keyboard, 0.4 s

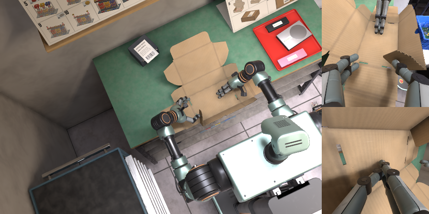R 91 1739 568, -58 78 -22, -72 -63 -29, 0, tips 0 20 141, 12 16 157, -12 16 157. L -65 1685 478, 56 71 43, 55 7 -83, 76, tips 0 47 146, 12 -46 146, -12 -46 147. Base. Camera 2571, -12 95 28, 99 13 0

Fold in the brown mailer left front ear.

R> index 0 -1 -1 middle 0 -5 -2 L> d39 f16 s1 k6 e4 l2 x1
